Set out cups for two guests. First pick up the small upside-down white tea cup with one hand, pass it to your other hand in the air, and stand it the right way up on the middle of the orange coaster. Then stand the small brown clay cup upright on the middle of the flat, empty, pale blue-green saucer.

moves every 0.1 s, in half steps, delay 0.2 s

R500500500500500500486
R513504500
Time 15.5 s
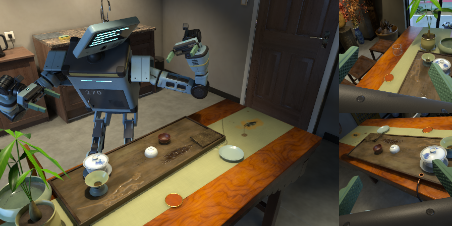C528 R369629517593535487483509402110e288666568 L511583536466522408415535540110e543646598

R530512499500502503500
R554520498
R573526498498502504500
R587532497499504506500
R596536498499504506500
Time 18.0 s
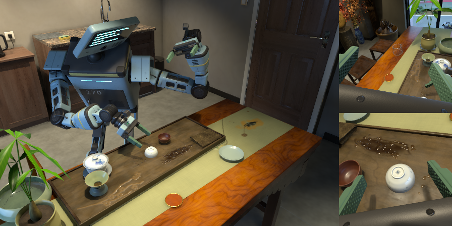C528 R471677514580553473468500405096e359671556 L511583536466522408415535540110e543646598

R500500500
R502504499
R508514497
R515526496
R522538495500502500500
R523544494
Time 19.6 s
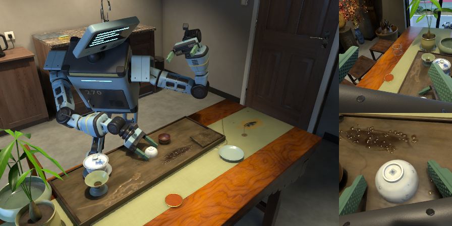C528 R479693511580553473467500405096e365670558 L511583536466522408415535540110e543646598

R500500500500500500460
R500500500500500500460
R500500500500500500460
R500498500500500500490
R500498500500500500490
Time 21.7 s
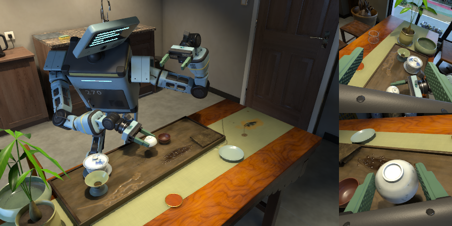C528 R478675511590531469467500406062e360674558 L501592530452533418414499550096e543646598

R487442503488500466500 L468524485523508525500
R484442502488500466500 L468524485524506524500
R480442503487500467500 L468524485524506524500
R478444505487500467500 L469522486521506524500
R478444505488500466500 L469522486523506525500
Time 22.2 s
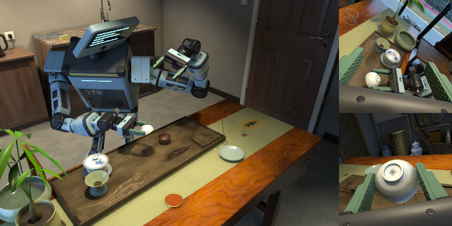C528 R474659512594497467467500406062e355680561 L492598525439536430421467551096e543645599

R478444505488500466500 L466522486523508525500
R475444504488500466500 L466522486523508525500
R471446505488498466500 L466520486523506525500
R471448505487498467500e490490490 L467518488523506525500
R471448505487500467500e498498497 L466518489523506525500
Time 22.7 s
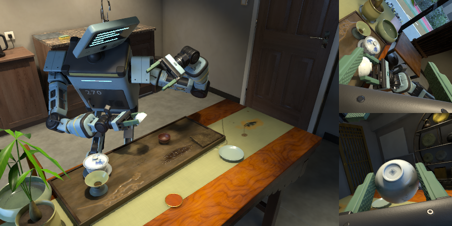C528 R467644513588463469467501406062e350679559 L483604521426534442436438545096e543646598

R471448508488500466500e503498498 L466518489523506525500
R468448508488500466500 L464516487523506525500
R467450506488500466500 L463516489521506524500
R467450506488500466500 L464516490521506524500
R465452507488500466500 L463514491523508525500
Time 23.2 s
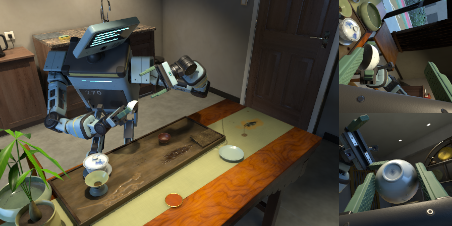C528 R459629515571434476468500405062e349678558 L473609517416526453457416532096e543645597

R463452509487500467500 L463512491523508525500
R465456507489500470500 L463508496521506524500
R468462508490500472500 L465506497520504522500
R474470506491500476500 L473504498516504518500
R481478505495500484500 L480502501510504513500
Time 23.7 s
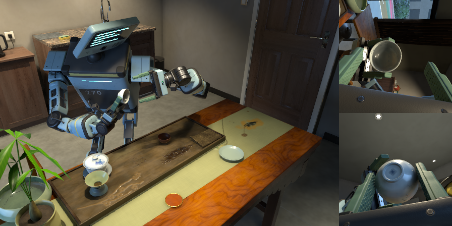C528 R449616517548414484468500405062e353676557 L463613515408514462480403515096e542646595

R491488502498500491500 L490502500505502506500
L496500501
hold
hold
L485500497
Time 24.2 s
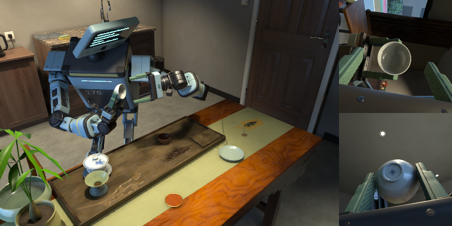C528 R446612517538409487468500405062e356675557 L459613515407509465488401508096e541648593

L466502496
L456502496
L455504498500502500500
L460504498
L472502500
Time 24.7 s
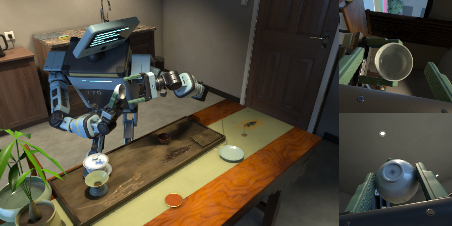C528 R446612517538409487468500405062e356675557 L452614514407509465487401508096e541648589

L482502499
L487502500
hold
hold
hold
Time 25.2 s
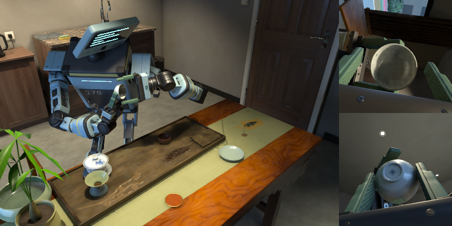C528 R446612517539409487468500405062e356675557 L445614514406509466488401508096e538649584

L500500500500500500460
L500500500500500500460
L500500500500500500460
L500500500500500500460
R500500500 L500500500500500500460
L500500500500500500490
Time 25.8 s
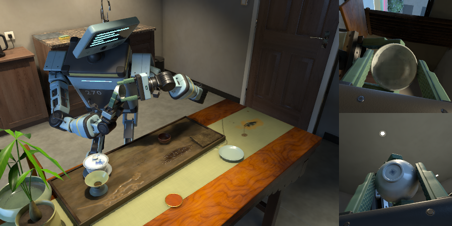C528 R445612517538409487468500405062e355675557 L445614514406509466487401508065e538649584

L500500500500500500490
L500498500500500500490
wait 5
R500502500500500500521
hold
hold
hold
hold
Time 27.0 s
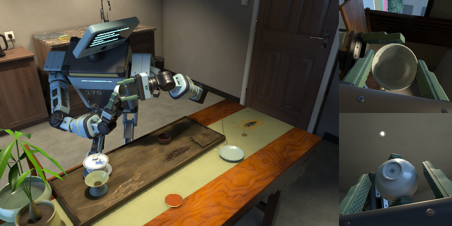C528 R446613517538409487468500405083e356675557 L445614514406509466487401508064e538648584

hold
R484510505500500500527 L510504497
R470522511501500504500 L521510491
R469528509506500513500 L525518483499496493500
R475528507509500524500 L526528474498494484500
R482524506511500530500 L529536466499494476500
R487522506512498531500 L530544461498492471500
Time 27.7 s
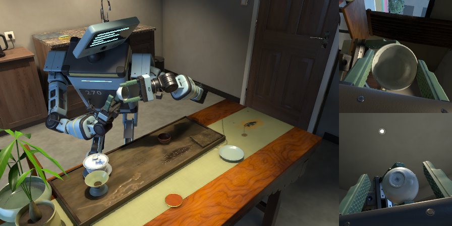C528 R441616519543411485468501405083e348679559 L449616512407511465485401508064e539649586

R488520504512498534500 L534550455498490468500
R490520503512500534500 L534554453497490467500
R488520504512500534500 L535556451497490464500
R488520504512500534500 L535556451497488464500
R488518504512500534500 L534554450495488465500
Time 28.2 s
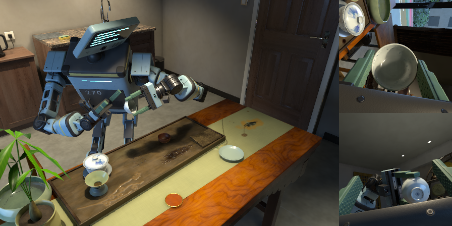C528 R437623520567430476468501405110e330682561 L458629501416534458459409508064e539646583

R489520506512498534500 L534554450495490465500
R488522507513498533500e491522525 L534554450498490466500
R485522507513500533500e499520521 L533554451498488466500
R484522505512500534500e496508511 L534554453495488465500
R484520505512500534500e489494496 L535554451495490465500
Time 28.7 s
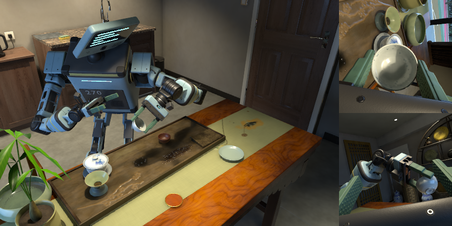C528 R433628522586458471468502405110e324687566 L468645487436558450430428505064e535646576

R485520507513500536500e482482486 L535552451495490465500
R485520507515500534500 L534552450495490465500
R483520508513498533500 L534550453495490465500
R481518508512498534500 L535550451497488464500
R479516509512500534500 L535550451497488464500
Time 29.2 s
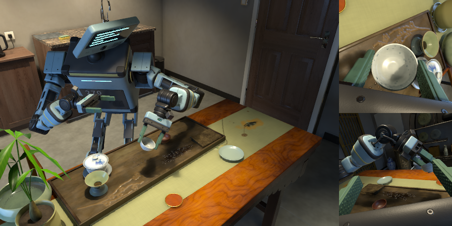C528 R429634524594492467468502405110e321685566 L478660474464574443411455499064e531647569

R479516509513500533500 L534550453495490465500
R480516511513500533500 L534546455495490468500
R479514512512500534500 L532540460496490470500
R477512510512498534500 L525532467497492477500
R480510511511498530500 L518522478498496484500
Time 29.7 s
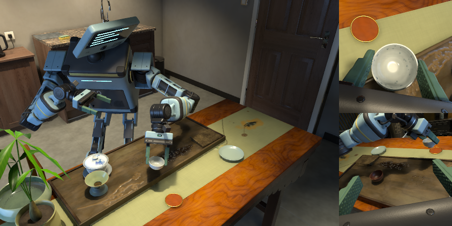C528 R423639526592526469467503406110e315673558 L488674461496579439401487490064e524650561

R485506510509500524500 L510512487498498491500
R488504507506500518500
R492502503
hold
hold
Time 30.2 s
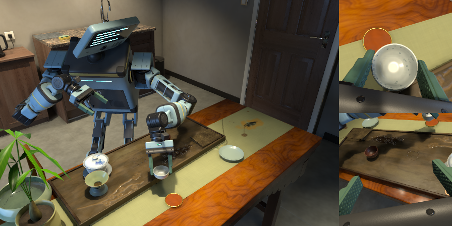C528 R418641529582550473467503406110e313662552 L493679456509578438401500486064e520651558

L511502488
L523504471
L535508454
L542516446
L543530451
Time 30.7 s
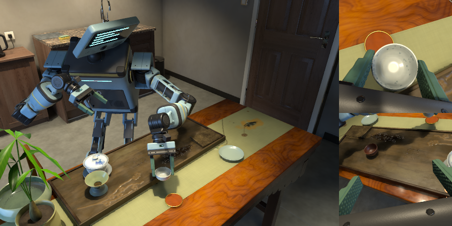C528 R418641529582551473467503406110e313661552 L495679453509578438401500486064e519651557

L536540459
L522548473
L508548488
L503542498
L502530499
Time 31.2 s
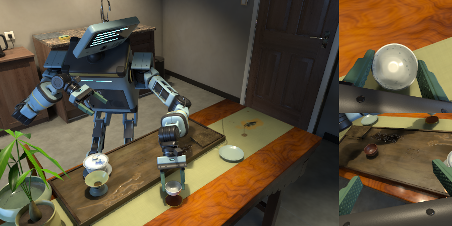C528 R418641529582551473467503406110e313661552 L505688441508578438401500486064e512652551

L500520500
L497512500
L500506500
hold
hold
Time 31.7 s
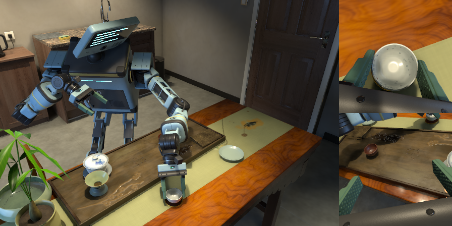C528 R418641529582551473467503406110e313661552 L506696441509578438401500486064e511655551

L500504500502500499519
hold
hold
hold
hold
